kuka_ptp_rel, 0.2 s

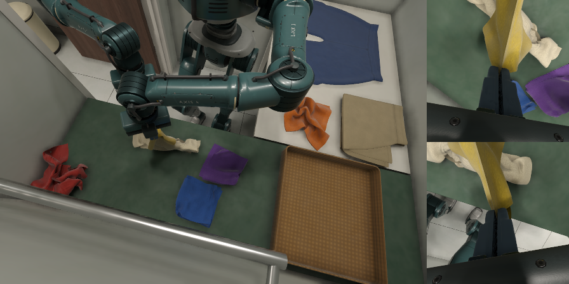R joints 82 22 -82 105 77 -95 32, 431 -34 987, 12 2 -99, 74 -66 8, 2. L joints 93 22 -96 85 91 -82 -68, 510 58 985, 6 -4 -100, -74 67 -7, 2. Torso joints 422. Base. Camera 635 302 1530, -33 -13 -93, -48 88 5

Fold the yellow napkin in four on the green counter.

R: PTP_REL {A1 0.17, A2 1.14, A3 -0.45, A4 2.20, A5 0.76, A6 -0.65, A7 -5.65}
R: GRIP(0.0)
L: PTP_REL {A1 -0.24, A2 2.32, A3 0.43, A4 6.16, A5 -0.33, A6 1.27, A7 10.25}
L: GRIP(0.0)
SET_torso({t1 2.2})
